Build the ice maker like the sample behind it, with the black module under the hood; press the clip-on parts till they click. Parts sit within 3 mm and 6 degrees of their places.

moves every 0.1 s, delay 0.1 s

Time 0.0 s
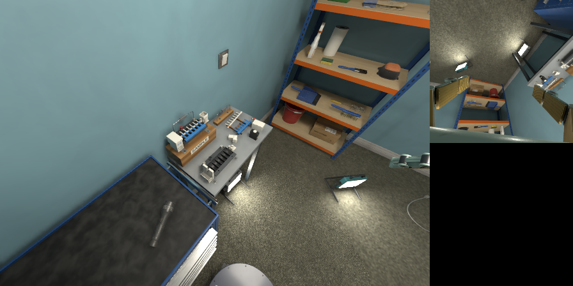C551 R661615309500585552409479535176e598447233

hold
B500500505
B500500516
B500500532
B500500548
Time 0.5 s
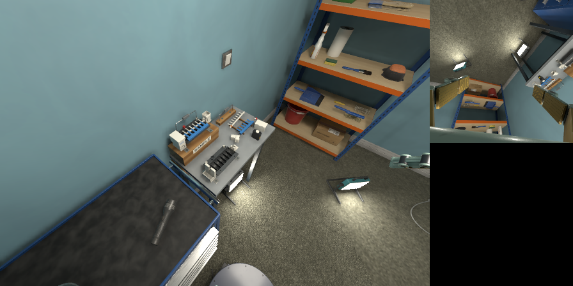C551 R660615309500585552409479535176e598447233

B500500561
B500500569
B500500573
B500500572
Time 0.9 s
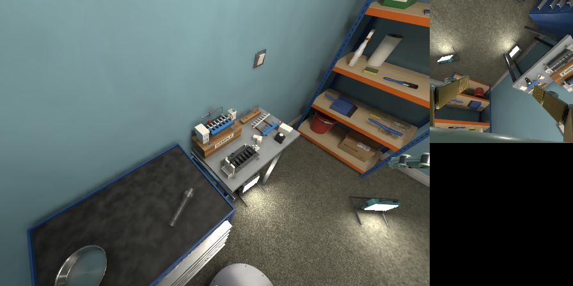C551 R661615309501586551409480535176e598447233

B500500568
B500500560
B500500547
B500500532
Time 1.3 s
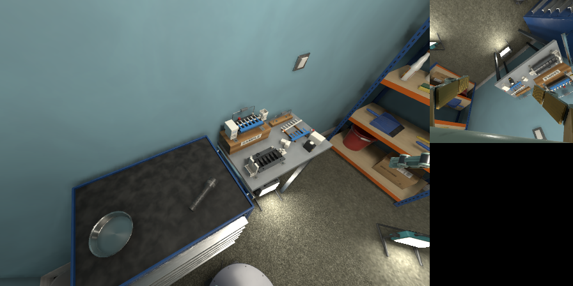C551 R661615309501586551409480535176e598447233

B500500516
hold
hold
hold
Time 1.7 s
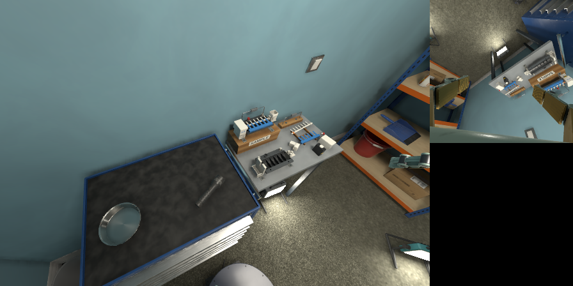C551 R661615309501586552409480535176e598447233

hold
R500499500500495498500
R500497501500490495500
R501496504500483492500
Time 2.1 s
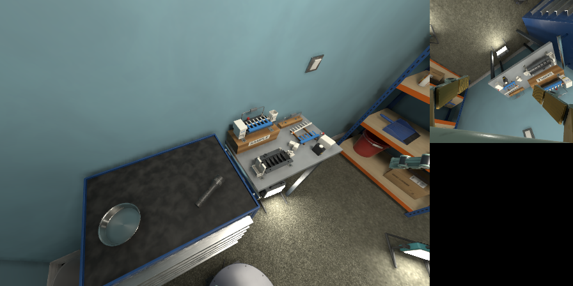C551 R660614309500585552406482528176e598447233

R501497506500477489500
R502499510500474488500
R502500512500473489500
R503501516501473489500
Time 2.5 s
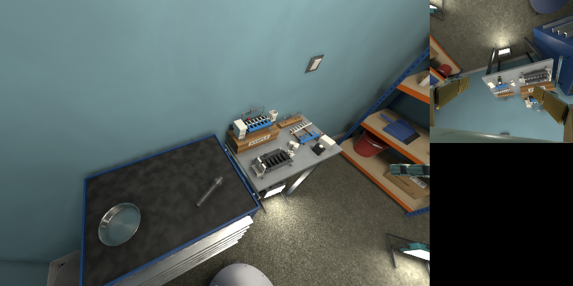C551 R661613313495586551400499493176e600448235

R504504518501473489500
R505505520501473489500
R505507522501473490500
R505509524502473490500
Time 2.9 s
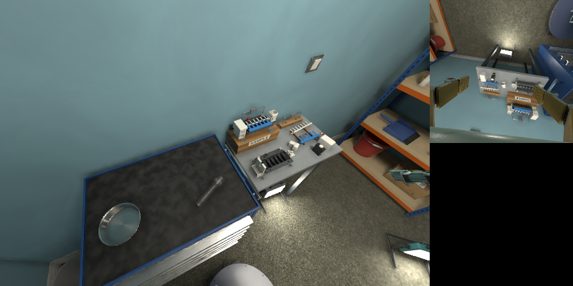C551 R663615321489587548412514454176e606452242

R505509526502473490460
R505510528503473490460
R506512530503472490460
R507513531503472490460
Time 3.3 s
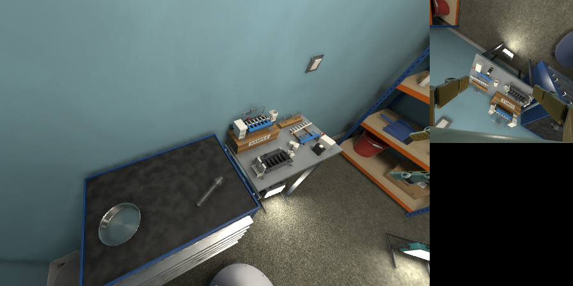C551 R665620332482588544441526424163e614458251

R507513531504473490460
R506515533504473491460
R507516534504473491460
R507517535504473490460
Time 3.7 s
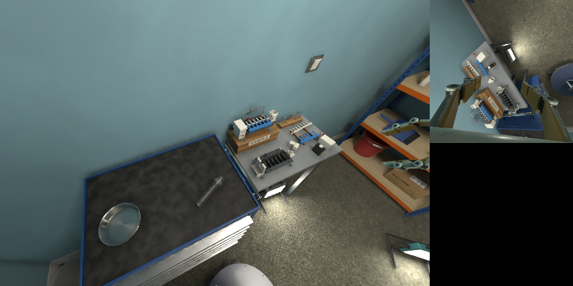C551 R668626346476589538481534408105e622466263

R507517535505473490460
R507517536505473490460
R508519537505473491460
R508519537505473491468
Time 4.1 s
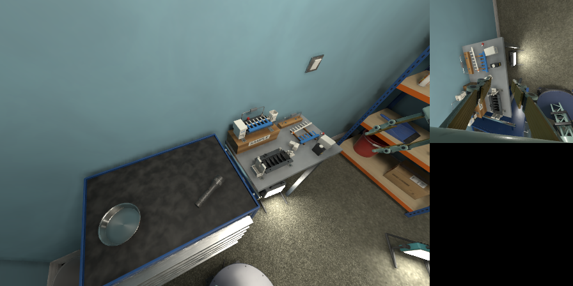C551 R672633361474591532523539411048e628476277

R508520538506473491500
R508520539506473491500
R507520538506473491500
R508521538506473490500
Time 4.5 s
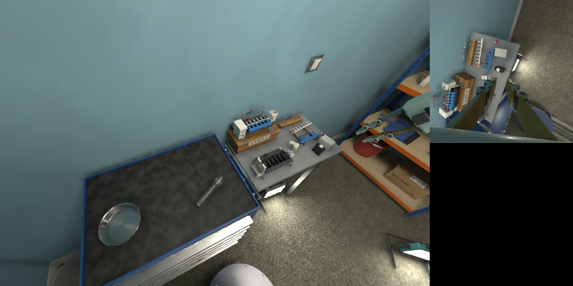C551 R675642376472592527561539431030e633489290

R508521538506473490500
R508521537506473491500
R508521537506473491500
R508522537506473491500
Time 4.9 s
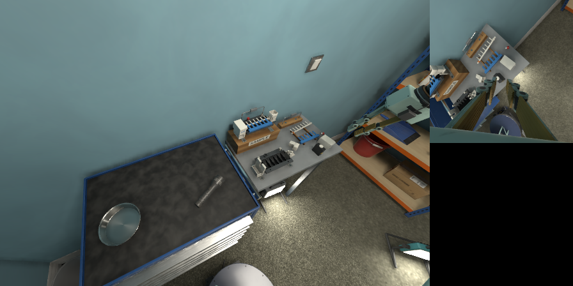C551 R678650392473594522587533464030e636502303

R507522536506473490500
R507522535505472490500
R507521534505472491500
R507521533505473491500
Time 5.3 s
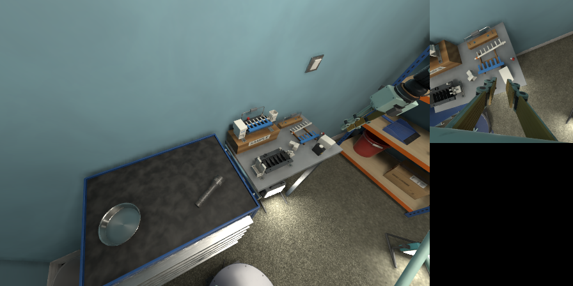C551 R682659406477596516597523506030e637517315

R507521531505473491500
R506520530505472491500
R506520529504472491500
R506520526503472491500
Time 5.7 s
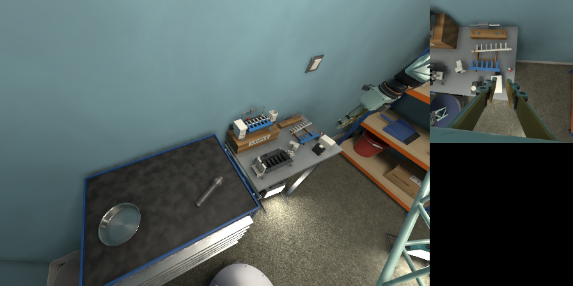C551 R684668419481598512588511545030e637531325

R505518524503472491500
R505517521502472492500
R505516518501472492500
R503515515501472493500
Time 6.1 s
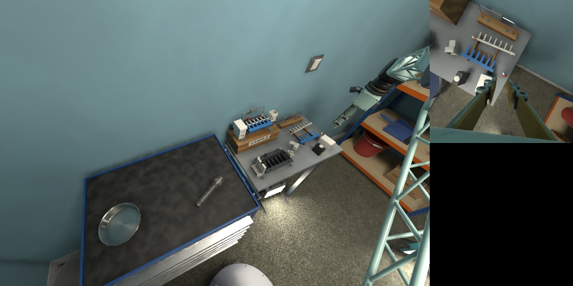C551 R686675428487599507563503578030e635544333

R502514512500472493500
R503512507499474494500
R501510505499478495500
R500510503500486497500
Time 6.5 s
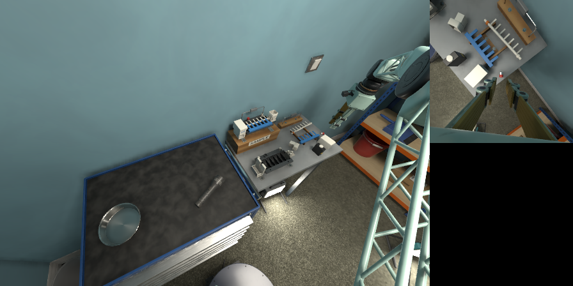C551 R687680431493600502533500595030e634551337

R500511501500493498500
R500511500
R500508500
hold
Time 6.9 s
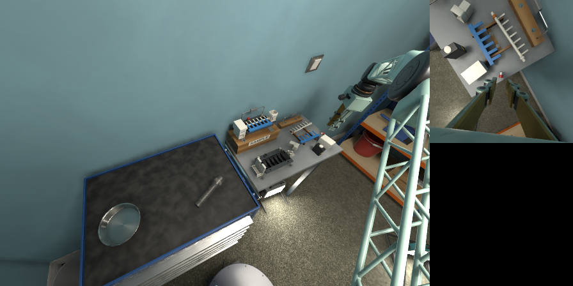C551 R687684432495600501523500597030e633555339

hold
hold
hold
hold
R500509499
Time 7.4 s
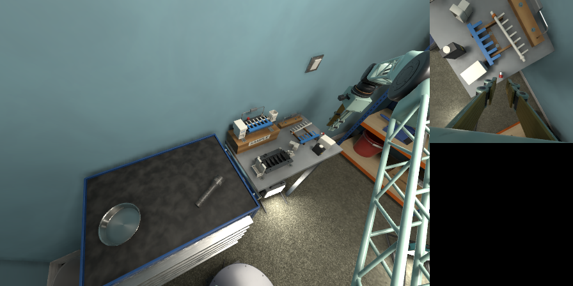C551 R687684432495600501523500597030e633554339

R499518499
R499526499
R499525499500499499500
R499520499
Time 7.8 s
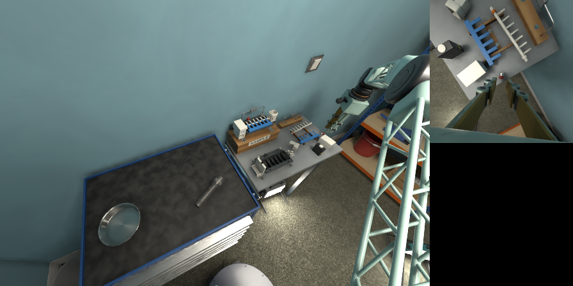C551 R687692431495600501523500597030e633559340

R499514499
R500509500
R500508500
R500507500
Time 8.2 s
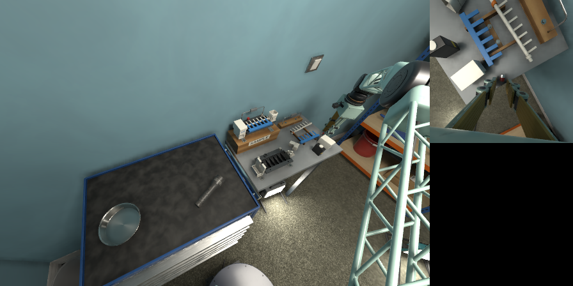C551 R687698431495600501523500597030e633562341

R499504500
R500502500
hold
R500500499500500500470
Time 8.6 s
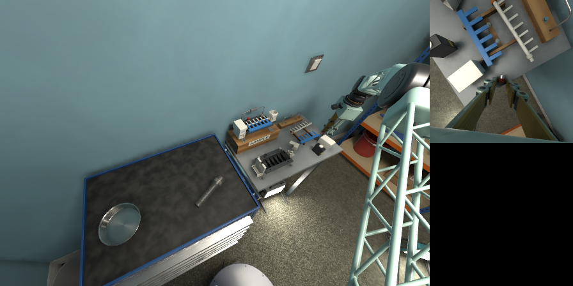C551 R687699431496600501523500597030e633563341

hold
R500500500
hold
hold
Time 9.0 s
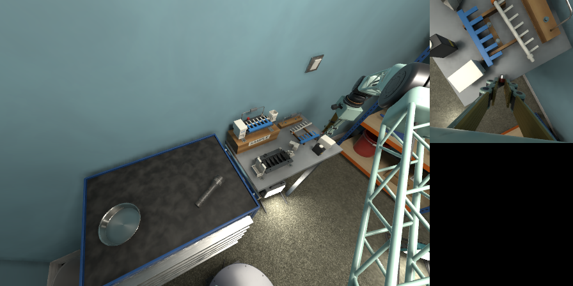C551 R687699431496600501523500597015e633562341

hold
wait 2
R500490500
R499481500500502501500
R498475499501509505500
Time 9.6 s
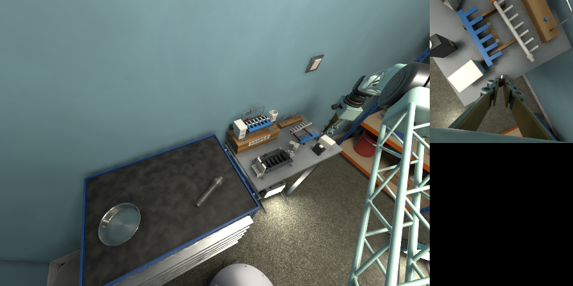C551 R686699431496600501523500597014e633562341

R496478498502517509500
R491479495502522514500
R485477493501524516500
R479476491500525518500
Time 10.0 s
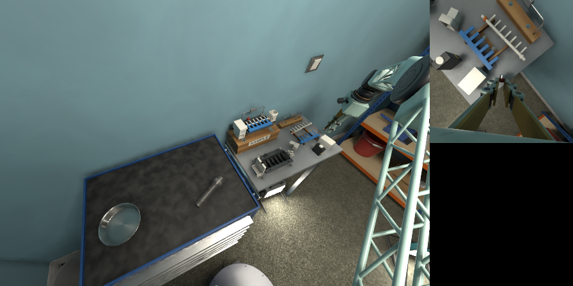C551 R684688430484599506546502589014e637553335

R475477488499524519500
R470479485497523520500
R467480483495522521500
R464483482494522522500
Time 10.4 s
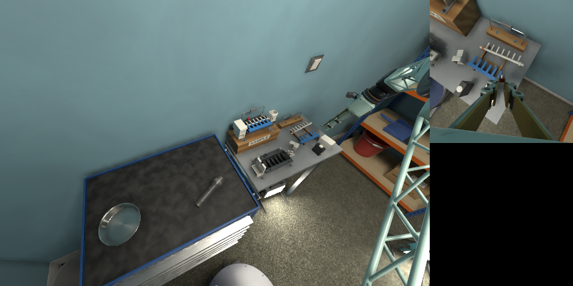C551 R673679425465593513571517568014e640544329

R461483481493521523500
R459484480491520523500
R459485479490519523500
R458487478489518523500
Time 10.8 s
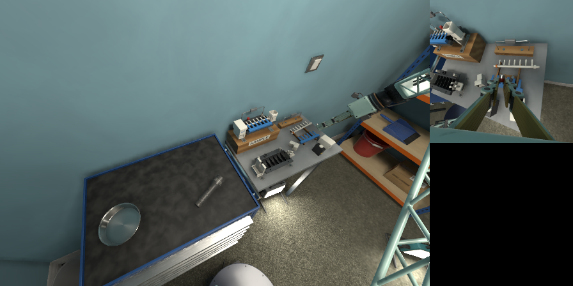C551 R657672417445581519580545541014e642536324

R457489478489518523500
R456490479488517523500
R456491478487516524500
R457492478486515524500
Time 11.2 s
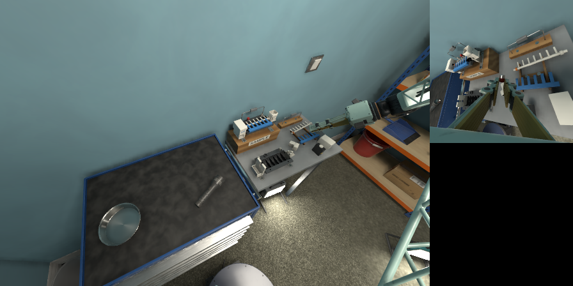C551 R639667408429565525569571512014e644532320

R458493478485515523500
R459495479485514523500
R460496480485513523500
R460498481484513523500
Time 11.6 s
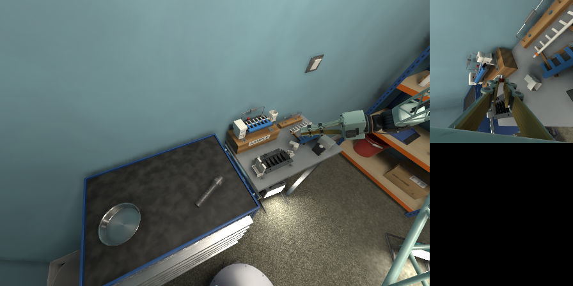C551 R622665399418547532543588482014e645531319

R461499481483513522500
R463500481483513522500
R465500482483512522500
R466502482483511522500
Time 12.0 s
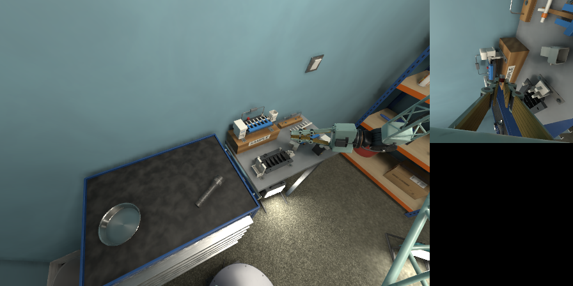C551 R608664392414531539514590459014e646532319

R467504483483511521500
R469505484482512521500
R470506485482511521500
R472508486482511520500
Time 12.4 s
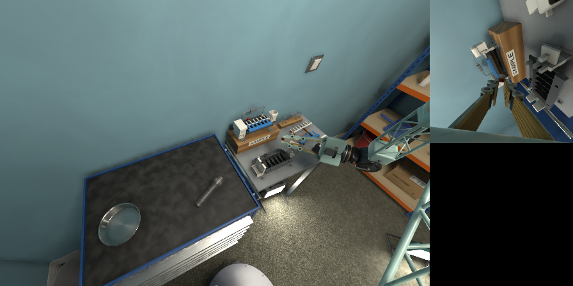C551 R593666385416515551474573437014e647539322

R475510488482511520500
R477510488481511520500
R480512489481511519500
R483514491482512519500
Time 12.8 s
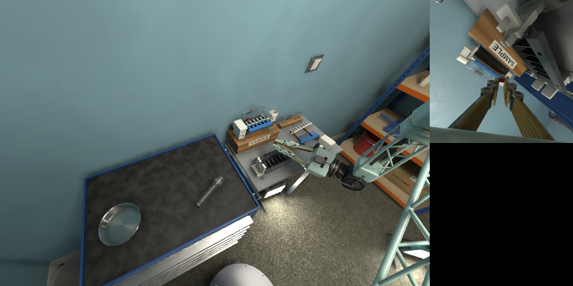C551 R583669380421507562448547429014e647545325

R486516493482512519500
R490517495484511517500
R494517497486509514500
R497516499491506508500
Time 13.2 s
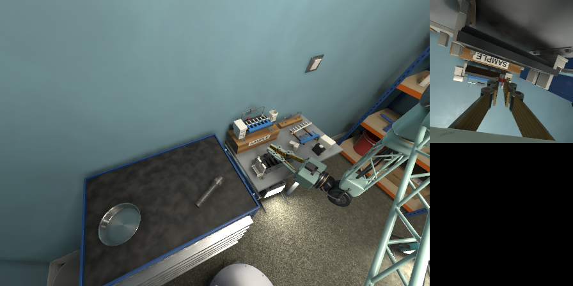C551 R577676377433504574426509433014e646557330

R499515500495503504500
R500511499
R501507500
R500503500
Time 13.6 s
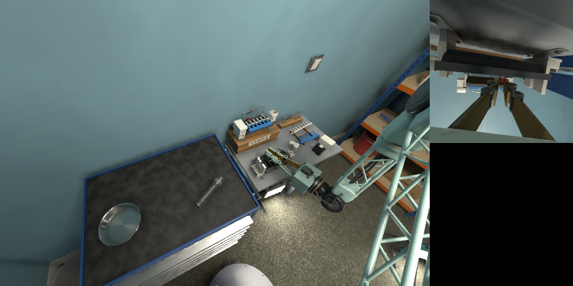C551 R577682377436505577423500436014e646562332

hold
hold
hold
R500500500500501500500
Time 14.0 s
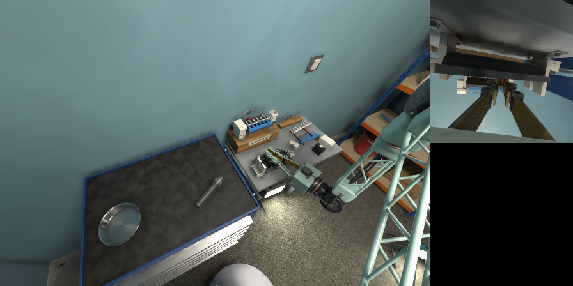C551 R577682377436505577423500436014e646562332

hold
hold
R500501500
R500502500
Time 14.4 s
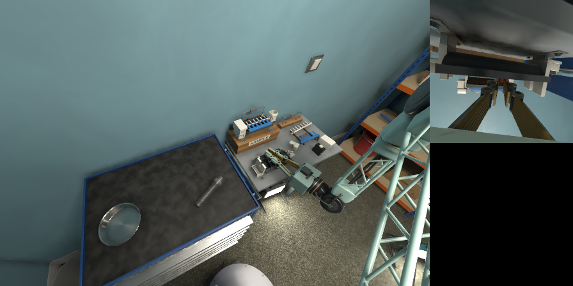C551 R577682377437505578422500437014e646562332

R501504500
R501505499
R501504499500500501500
R500503500
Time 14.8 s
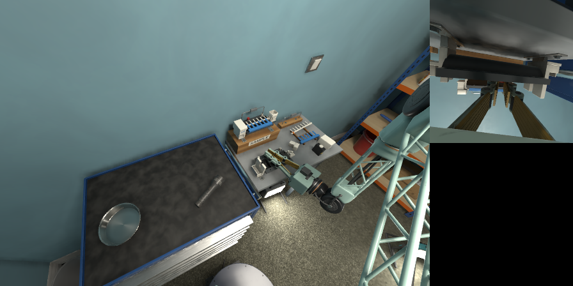C551 R577684377437505577423500437014e647565332

R500503501
R500503500
R500504500
R500504500
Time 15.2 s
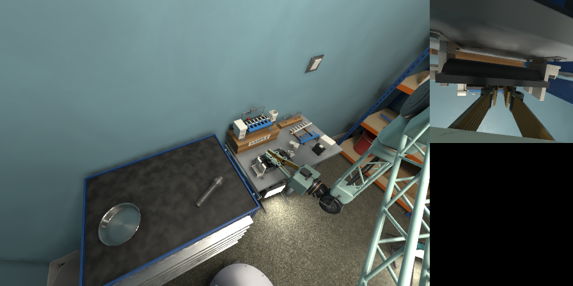C551 R577685377437505577423499437014e647566332

R500504500
R500505500
R500505500
R500505500
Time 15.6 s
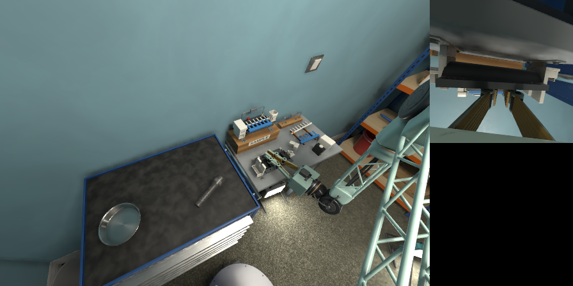C551 R577686377437504577423499437014e647569333

hold
hold
R500503500
R500502500
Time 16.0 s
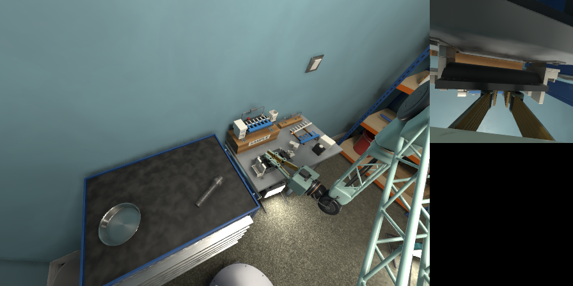C551 R577686377437504577422499437014e647569333

R500501500500500500500
R500501500500500500510
R500501500500500500509
hold
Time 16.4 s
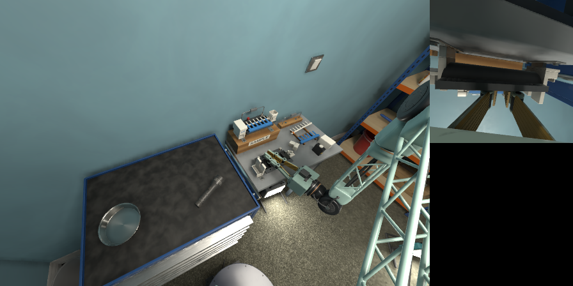C551 R577687377437504577422500437025e647569333

hold
R501499499
R506495493
R510490488500499499500
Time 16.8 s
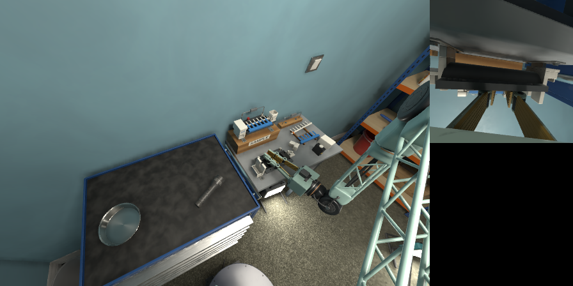C551 R578686376437504578422500437023e648568331

R513487486499497495500
R512488490497495489500
R514490496497493482500
R515492502497490476500
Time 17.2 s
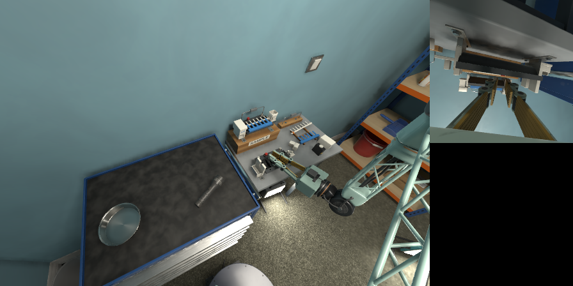C551 R583681371434514574426509433023e652553324

R518493509497489473500
R519492514497489471500
R521493520497489471500
R523493523497490470500
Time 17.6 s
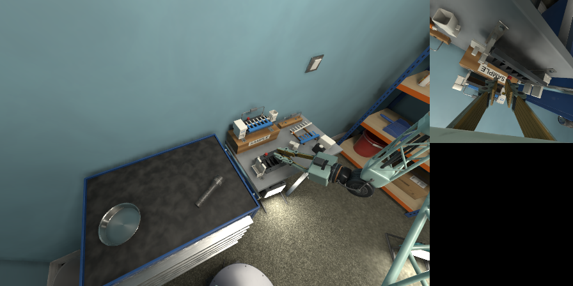C551 R591679377434541563446532422023e642526318

R526493527498491470500
R527493529499491470500
R528495533499492470500
R529496536499493470500
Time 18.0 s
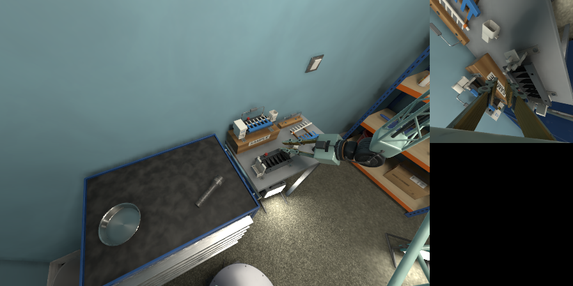C551 R602676388448566554474548416023e627507316

R530495539499493469500
R532496540498494468500
R532497542498495469500
R532497544499496469500
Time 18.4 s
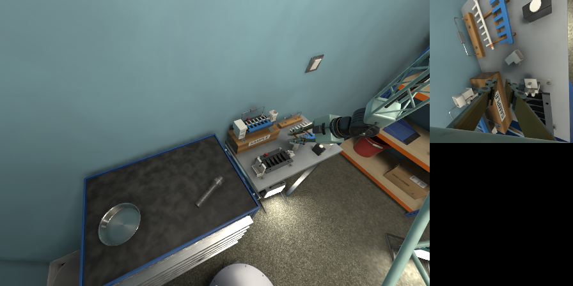C551 R616675404473584548504550414023e612499318

R533499544498496468500
R531500543498496468500
R530501542498497468500
R529504540497498468500
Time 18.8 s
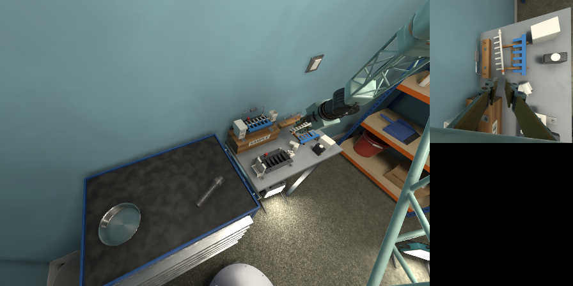C551 R629675421506590544530541414023e599500325

R526504537496498467500
R523504534496498468500
R516506525496499471500
R510509516496499475500
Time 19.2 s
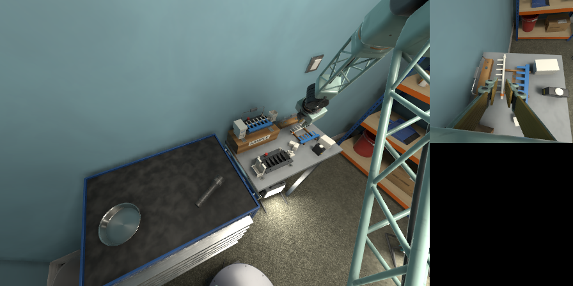C551 R639677433539583539547519414023e587509337

R506512509497500482500
R504514505499500490500
R504513503500500495500
R502508501
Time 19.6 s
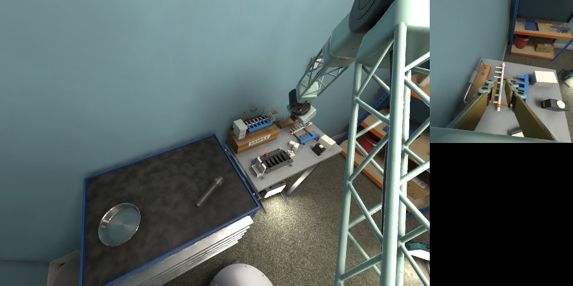C551 R642682436552577537550508414023e582517343

R500504501
hold
hold
hold
hold
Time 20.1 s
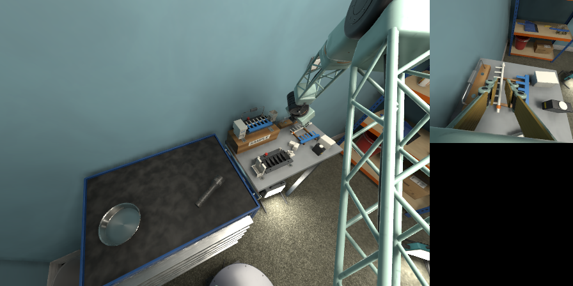C551 R642683436553576537550508414023e582518344

R503508502
R506517504
R508524506
R508523506
R507517505
